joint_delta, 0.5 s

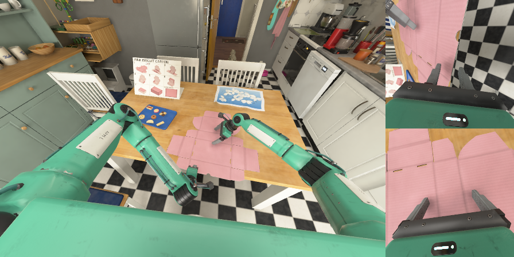R joints 51 28 -64 75 82 -62 130, 664 -81 22, 6 56 -83, 99 -12 -1, 110. L joints 75 12 -133 123 11 -90 39, 414 32 12, 70 -8 -71, -70 9 -71, 45. Torso joints 656. Base. Head 6 49. Camera 134 8 684, 65 7 -75, 11 -99 0

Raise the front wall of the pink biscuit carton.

R495496499490499506492500 L493542560493508526429500 B500500500 E499500
